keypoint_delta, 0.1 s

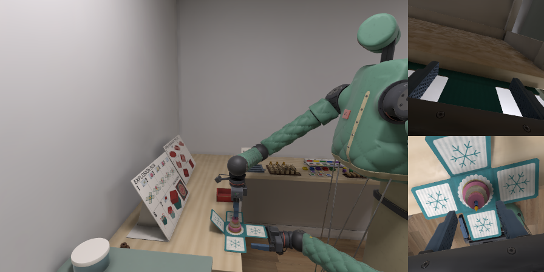R 144 507 813, 0 100 0, 13 0 99, 60. L 222 634 803, -99 0 13, -13 0 -99, 110. Base. Camera 1457, 0 20 98, 100 0 0

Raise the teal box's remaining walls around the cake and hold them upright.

R500526501506499539496499459 L477505503501501501501501501 B500500500
